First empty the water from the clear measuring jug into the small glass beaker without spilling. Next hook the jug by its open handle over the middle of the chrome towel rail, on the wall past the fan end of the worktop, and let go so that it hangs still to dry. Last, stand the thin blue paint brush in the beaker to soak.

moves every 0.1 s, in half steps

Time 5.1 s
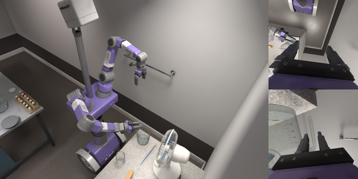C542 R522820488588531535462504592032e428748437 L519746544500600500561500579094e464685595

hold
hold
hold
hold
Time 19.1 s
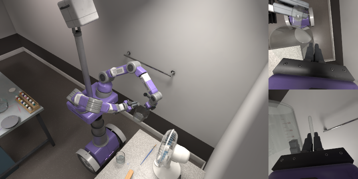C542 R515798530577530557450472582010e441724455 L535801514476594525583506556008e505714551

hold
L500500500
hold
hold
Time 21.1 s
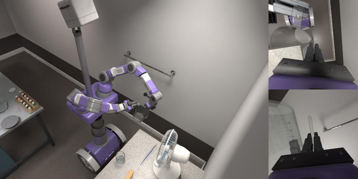C542 R515797530577530556450472582010e441724455 L535801514476594525583507556008e505714551

hold
hold
hold
hold
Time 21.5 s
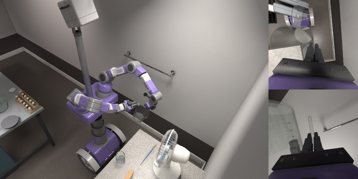C542 R515797530577530556450472582010e441724455 L535801514476594525583507556008e505714551

hold
hold
hold
hold
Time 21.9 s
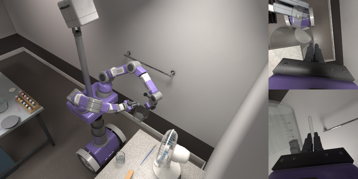C542 R515797530577530556450472582010e441724455 L535801514476594525583507556008e505714551

hold
hold
hold
hold
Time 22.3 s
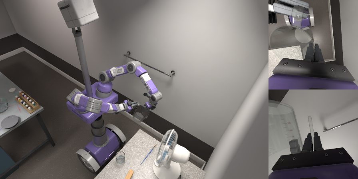C542 R515797530577530556450472582010e441724455 L535801514476594525583507556008e505714551

hold
hold
hold
hold
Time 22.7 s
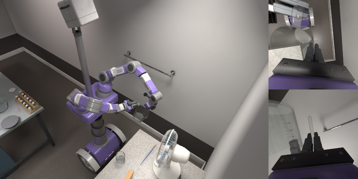C542 R515797530577530556450472582010e441724455 L535801514476594525583507556008e505714551

hold
hold
hold
hold
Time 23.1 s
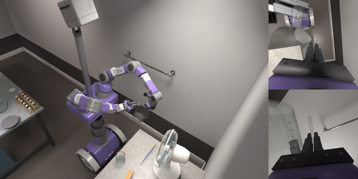C542 R515797530577530556450472582010e441724455 L535801514476594525583507556008e505714551

hold
hold
hold
hold
